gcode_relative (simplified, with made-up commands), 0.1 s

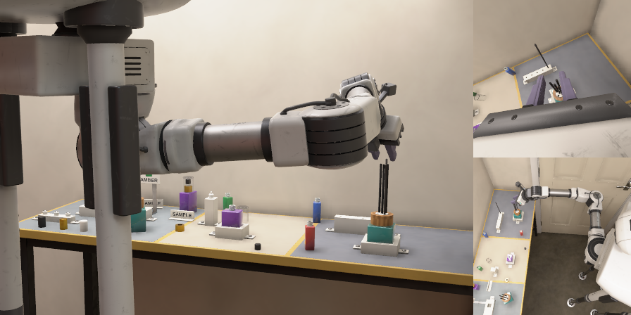R 870 -139 223, 75 15 -65, 19 -98 -1, 28. Base. Camera -406 -859 422, 73 67 -14, 68 -74 0

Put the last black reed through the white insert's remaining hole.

G91 G1 X7.9 Y6.4 Z0.4 A-0.2 B0.4 C-3.9 S28.2
